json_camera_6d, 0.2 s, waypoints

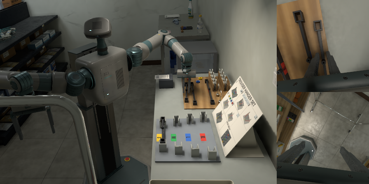R -454 186 1205, 7 88 46, -96 18 -20, 128. L 351 -6 1965, 7 88 47, -99 0 17, 26. Base. Camera 974, -8 -88 -47
{"right": {"position": [-0.454, 0.186, 1.205], "rotation": [0.259, 0.432, -0.864, -0.963, 0.184, -0.197], "gripper": 0.128}, "left": {"position": [0.351, -0.006, 1.965], "rotation": [-0.148, 0.471, -0.869, -0.986, -0.004, 0.166], "gripper": 0.026}, "base": [0.000, 0.000, 0.000]}

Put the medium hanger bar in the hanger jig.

{"right": {"position": [-0.453, 0.186, 1.205], "rotation": [0.271, 0.432, -0.860, -0.959, 0.193, -0.205], "gripper": 0.128}, "left": {"position": [0.353, 0.003, 1.970], "rotation": [-0.147, 0.470, -0.870, -0.986, -0.002, 0.166], "gripper": 0.027}, "base": [0.000, -0.001, -0.001]}
